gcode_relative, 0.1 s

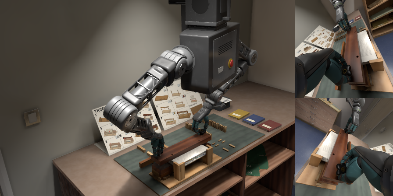R 95 -116 161, -1 0 -100, 48 88 -1, 30, tips 14 23 124, 26 72 126, 6 64 124, -10 43 56. L 184 191 161, 0 0 -100, -16 99 0, 32, tips 17 -22 124, 25 -70 125, 5 -70 125, -10 -43 56. Base. Camera -661 1316 1059, 57 -72 -39, -80 -60 -6

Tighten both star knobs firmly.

T1 G91 G1 X0.0 Y0.3 Z-0.2 A0.0 B-0.1 C-7.6 S15.5
T2 G91 G1 X0.1 Y-0.3 Z0.0 A-0.4 B-0.3 C-7.2 S17.6
T2 M100 (thumb) -2.2 -0.4 -0.1
